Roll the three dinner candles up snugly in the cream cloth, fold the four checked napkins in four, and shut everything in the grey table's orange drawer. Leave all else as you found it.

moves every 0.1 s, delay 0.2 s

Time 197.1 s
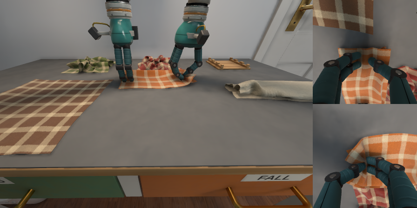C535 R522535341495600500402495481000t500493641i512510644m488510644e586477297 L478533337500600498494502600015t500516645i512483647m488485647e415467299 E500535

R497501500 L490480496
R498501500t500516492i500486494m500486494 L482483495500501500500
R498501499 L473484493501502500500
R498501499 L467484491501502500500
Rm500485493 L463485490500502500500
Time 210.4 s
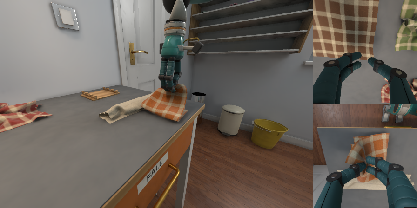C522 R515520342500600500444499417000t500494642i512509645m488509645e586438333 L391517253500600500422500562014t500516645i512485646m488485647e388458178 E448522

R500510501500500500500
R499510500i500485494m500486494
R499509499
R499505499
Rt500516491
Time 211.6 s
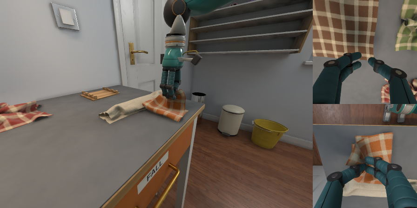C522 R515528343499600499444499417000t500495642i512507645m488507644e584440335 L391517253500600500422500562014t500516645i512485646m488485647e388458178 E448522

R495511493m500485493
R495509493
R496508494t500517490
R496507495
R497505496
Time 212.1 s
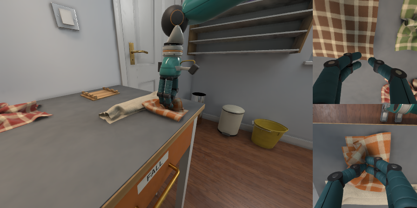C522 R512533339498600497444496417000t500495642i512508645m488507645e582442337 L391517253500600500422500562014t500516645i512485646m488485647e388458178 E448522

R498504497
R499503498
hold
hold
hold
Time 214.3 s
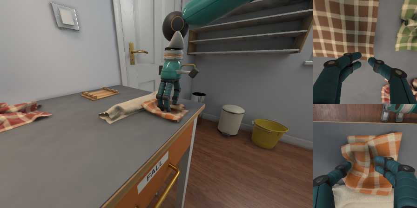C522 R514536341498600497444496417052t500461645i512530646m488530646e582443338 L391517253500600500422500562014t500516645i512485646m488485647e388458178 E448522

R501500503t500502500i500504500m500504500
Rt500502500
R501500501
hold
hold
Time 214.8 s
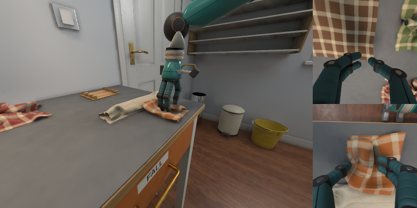C522 R514536342498600497444496417056t500462645i512535646m488535646e582442337 L391517253500600500422500562014t500516645i512485646m488485647e388458178 E448522

hold
R500496500
R500492500
R500490499
R500491499t500504500i500496500m500496500
R500495499t500505500i500495500m500495500
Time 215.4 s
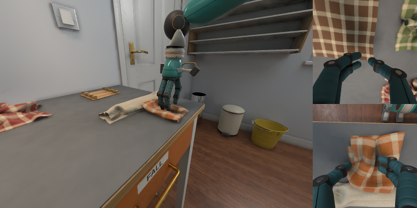C522 R514534342498600497444496417056t500463645i512536646m488536646e583442337 L391517253500600500422500562014t500516645i512485646m488485647e388458178 E448522

R499498499t500505500
R498499498t500505500i500496500m500496500
R497499497t500506499i500496499m500496499
R498500497t500502500i500498500m500498500
R499501498t500505499i500496500m500496500
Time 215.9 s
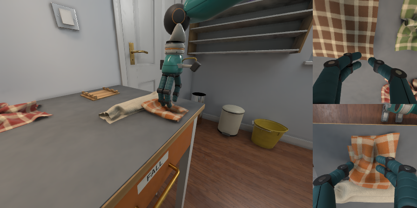C522 R514532342498600497444496417046t500468645i512531646m488531646e583441336 L391517253500600500422500562014t500516645i512485646m488485647e388458178 E448522

R499504499t500499501i500500501m500500501
R499507500
R500506500
Rt500499500
hold
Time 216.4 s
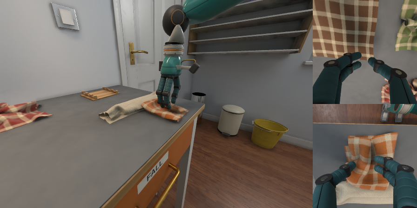C522 R513533341498600497444496417040t500472645i512528646m488528647e582442337 L391517253500600500422500562014t500516645i512485646m488485647e388458178 E448522

hold
R500502500
R500503500
R500504500
R500505501
R500505501
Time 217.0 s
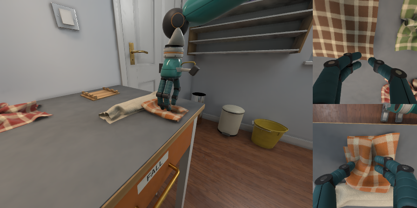C522 R513535341498600497444496417042t500470646i512529647m488529647e582442337 L391517253500600500422500562014t500516645i512485646m488485647e388458178 E448522

R500504500
hold
hold
R499502499t500496500i500503500m500503500
R499502498t500494501i500505500m500504500
R498501497t500493501i500507500m500506500
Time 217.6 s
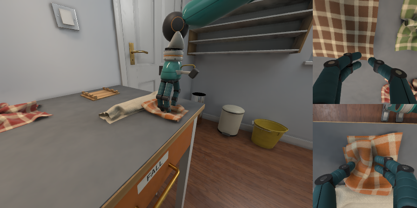C522 R513536341498600497444496417042t500470645i512529647m488529647e582443338 L391517253500600500422500562014t500516645i512485646m488485647e388458178 E448522

R498501497t500493501i500507500m500506500
R498502498t500491500i500507500m500505500
R499502498t500492500i500504500
R499502498t500490500i500503500m500504500
R499502498t500490500i500503500m500504500
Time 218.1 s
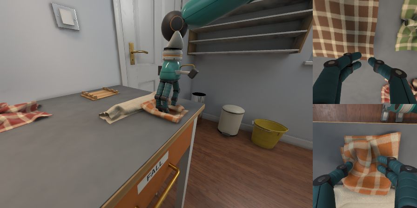C522 R512536340498600497444497417055t500464646i512536647m488535647e581443338 L391517253500600500422500562014t500516645i512485646m488485647e388458178 E448522

R499501498t500490500i500504500m500505500
R498501498t500490500i500506500m500505500
R498501497t500491499i500506500m500506500
R498501497t500492499i500505500m500506500
R499501498m500506500
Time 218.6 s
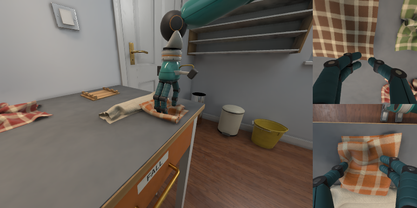C522 R512536338498600497444496417070t500453645i512541647m488540647e581444339 L391517253500600500422500562014t500516645i512485646m488485647e388458178 E448522

R499501498t500497500m500504500
Rt500499501i500502500m500501500
Rt500501501
Rt500502501i500503500
Rt500503501i500501500
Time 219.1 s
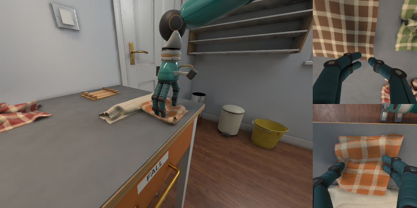C522 R511536337498600497444496417081t500447644i512544647m488546647e580444339 L391517253500600500422500562014t500516645i512485646m488485647e388458178 E448522

R500500500t500506501i500497500m500498500
R500495500t500510500i500494500m500495500
R500489499t500513500i500492500m500493500
R500484500
R499481499t500497500i500504500m500504500
R497477498500497500500
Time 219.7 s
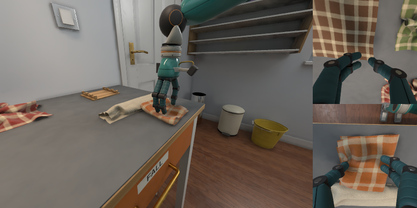C522 R511534337498600497444496417069t500456646i512542647m488542647e581443338 L391517253500600500422500562014t500516645i512485646m488485647e388458178 E448522

R493474496501494499500t500494500i500506500
R489471493501491499500
R486471491501489499500
R487474492502489499500
R489480494502491499500
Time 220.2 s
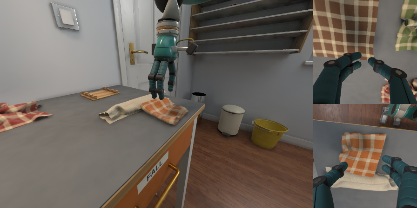C522 R507519335499600498453498412075t500453646i512545647m488546647e581441337 L391517253500600500422500562014t500516645i512485646m488485647e388458178 E448522

R494489496
R498496499500499500500
hold
hold
R492500500500496500500t500508500i500492500m500492500 L500500503t500509500i500492500m500491500
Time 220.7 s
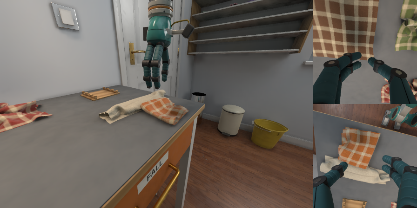C522 R504512333500600500462500407075t500453646i512546647m488546647e578442339 L391517253500600500422500562014t500516645i512485646m488485647e388458178 E448522

R483500499500492500500t500512500i500488500m500488500 L500500507t500511500i500489500m500489500
R476500499500489500500t500512500i500488500m500488500 L500500510
R473499500500487500500t500512500i500488500m500488500 L500500511t500505500i500495500
R470498499500486500500t500503500i500498500m500498500e469511513 L500499512
R469498498500485500500t500511497i500491498m500491498e468511512 L500499512
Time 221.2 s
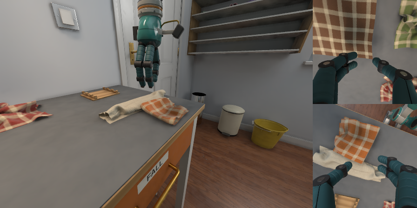C522 R496512332500600500475500403053t500465646i512534647m488535647e572445343 L391517256500600500422500562034t500526645i512475647m488475647e388458180 E448522

R467498498500484500500t500504500i500495500m500495500e466510510 L500500513
R466499499500484500500t500509498i500493499m500492499 L501500515
R468500499500485500500t500500501i500499501m500499501 L501501514
R468500498500485500500t500506499i500495499m500495499 L500500514
R468500497500486500500t500497501i500501500m500501500 L500500515
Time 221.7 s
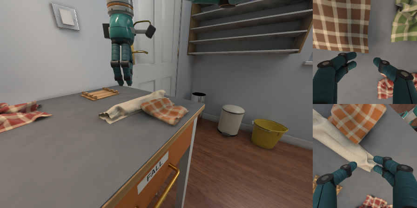C522 R480511332500600500501500400035t500474645i512526646m488526646e554451349 L392517262500600500422500562036t500527645i512474647m488474647e389459187 E448522

R468501497500486500500i500501500m500501500 L500500515
R468501498500486501500i500502501 L501500514
R468503497500486501500 L501500513
R468503497500486500500 L501500513
R467504497500486500500 L501501514
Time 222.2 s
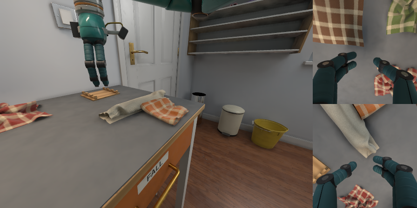C522 R461511330500600500530500405035t500473645i512526646m488525646e535457350 L392517271500600500422500562036t500527645i512474647m488474647e390460195 E448522

R467505497501486501500 L500501514500499500500
R467505496501486501500 L500502515
R469504497500487500500 L500502515500499501500
R471505497500487500500 L501503516
R473505498500488501500 L501503516500499500500
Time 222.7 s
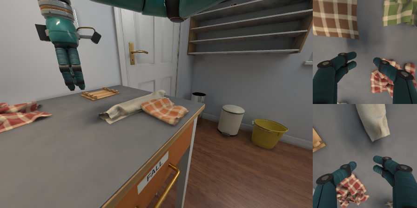C522 R443514328500600500555500416036t500473645i512526647m488526646e518460347 L392518279500600500421500561036t500527645i512474647m488474647e392460203 E448522

R474505498500489501500e477500490 L501503515500499500500
R475507498500489500500 L501503514500499500500
R476508498500490500500 L500504513500499500500
R477508499500490501500 L500503512500499501500
R479509499500491501500 L501503510500499501500
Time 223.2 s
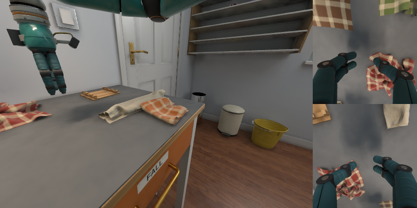C522 R428517327501600500572499430036t500473645i512526647m488526646e504462341 L392519287500600499420500560036t500527645i512474647m488474647e395461212 E448522

R483508499501493500500 L501502508
R487506499501494500500 L500502506501499500500
R493503500 L500501504
hold
hold
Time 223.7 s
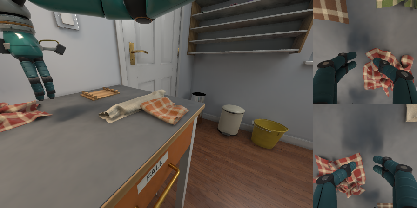C522 R419521327500600500581500441036t500473645i512526647m488526646e494464335 L393520291499600500419500558036t500527645i512474647m488474647e398462217 E448522

hold
E502500
E518503
E546507
E580512
E610517
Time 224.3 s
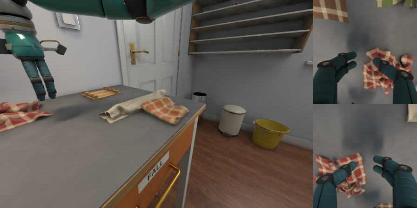C522 R420521327500600500580500441036t500473645i512526647m488526646e495464335 L393520292499600500419499559036t500527645i512474647m488474647e398462217 E449522

E628520
E631520
E618518
E592514
E556509
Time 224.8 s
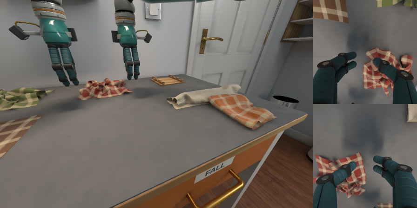C527 R475521355500600500543500410036t500473645i512526647m488526646e546465327 L435521337500600500457499590036t500527645i512474647m488474647e404463268 E481527

hold
hold
hold
hold
hold
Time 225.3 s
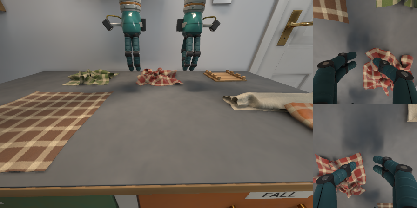C530 R525520354500600500504500400036t500473645i512526647m488526646e579464301 L481520353500600501495499600036t500527645i512474647m488474647e426462303 E500530

hold
R498504502500498500500 L500504503500499500500
R497508505500497500500 L500508505499497500500
R497512508499496500500 L501512506499496500500
R496513509500495500500 L502514507500496500500
R495515509500494500500 L501515508500496500500
R496515509500494500500 L501514508500495500500
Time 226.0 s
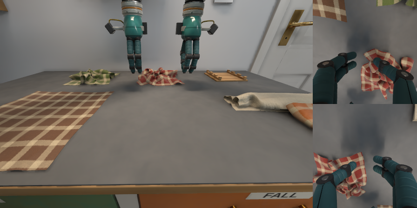C530 R525523356500600499507499400036t500473645i512526647m488526646e576465301 L482523355500600500492500600036t500527645i512474647m488474647e428463303 E500530

R496515509500495501500 L502514508500495500500
R496514508500496500500 L501514507500496500500
R497513506500497500500 L501513505500497500500
R498511504500498500500 L500511503
R500509502500499500500 L500509502
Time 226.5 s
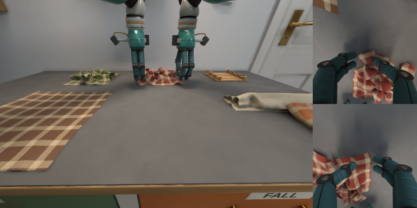C530 R523531361500600499517499401036t500473645i512526647m488526646e569469302 L483531359500600499484501599036t500527645i512474647m488474647e433467304 E500530

R499507500 L500507501500500500500
R500506500 L500506500
R500504500 L500505500
R501503500
hold
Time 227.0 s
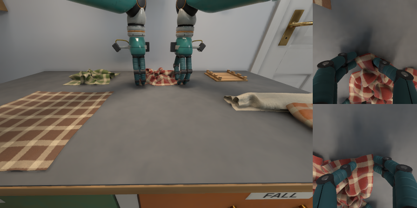C530 R522536362500600499519499402036t500473645i512526647m488526646e567472302 L483536360500600499483501599036t500527645i512474647m488474647e435470304 E500530

hold
R500503501t500502500i500498500m500499500 L500501501t500498500i500502500m500502500
R500503502t500507498i500493498m500494499 L500501503t500492498i500506499m500506499
R500503503t500515495i500487496m500488497 Lt500484495i500512497m500512497
Rt500522492i500481494m500483495 L500501503t500477491i500518494m500519494
